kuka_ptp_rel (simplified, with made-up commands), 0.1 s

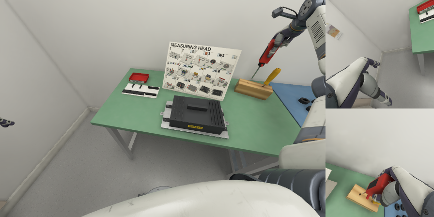R joints 103 64 -75 44 62 -77 18, 589 -713 265, 0 -1 -100, 75 -66 1, 36, tips 15 20 124, 24 71 125, 6 71 125, -11 43 56, -22 42 51. L joints 128 105 -104 129 75 -83 35, 395 455 188, 0 1 -100, -98 -20 0, 96, tips 15 12 123, 23 -106 124, 7 -106 126, -10 -41 66, -22 -39 59. Torso joints 621. Base. Head -13 49. Camera 126 -18 509, 64 -15 -76, -23 -97 0

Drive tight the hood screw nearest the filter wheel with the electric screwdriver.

R: PTP_REL {A1 -0.01, A2 -0.03, A3 0.00, A4 -0.05, A5 0.00, A6 0.01, A7 -0.02}
R: GRIP(20.6)
